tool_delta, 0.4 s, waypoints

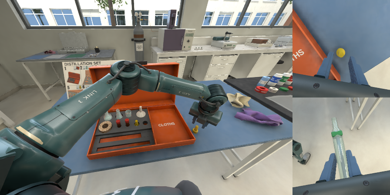R 631 319 -126, 2 86 50, 96 -15 22, 23. L 261 395 325, 14 97 22, 79 2 -61, 35. Base. Head 20 36. Camera 470, 0 59 81, 100 0 0

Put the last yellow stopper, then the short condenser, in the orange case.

R500500500500500500495 L497499531500500500496 B500500500 E500500
